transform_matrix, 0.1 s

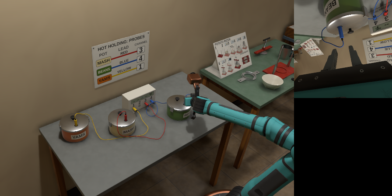R 589 -33 192, 80 -38 -46, 43 90 0, 33. Base. Camera -412 1015 1234, 65 -48 -59, -56 -82 4
matrix: -0.414 0.429 0.803 0.589 0.196 0.903 -0.382 -0.033 -0.889 -0.001 -0.458 0.192; gripper: 0.033
base: 0.000 0.000 0.000

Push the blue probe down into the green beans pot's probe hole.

matrix: -0.416 0.428 0.802 0.572 0.197 0.904 -0.381 -0.025 -0.888 0.000 -0.460 0.248
